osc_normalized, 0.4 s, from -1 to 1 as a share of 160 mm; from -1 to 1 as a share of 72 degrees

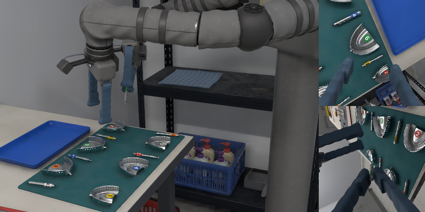R 580 -66 977, 43 75 -50, -25 -44 -86, 6. L 687 -1 948, 0 -29 -96, 5 -96 29, 68. Camera 958 945 1323, -40 -85 -36, -90 44 -3

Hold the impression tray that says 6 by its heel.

[0.000, 0.000, 0.000, 0.000, 0.000, 0.000, 1.00, 0.169, -0.032, -0.182, 0.106, -0.202, -0.378, -0.34]
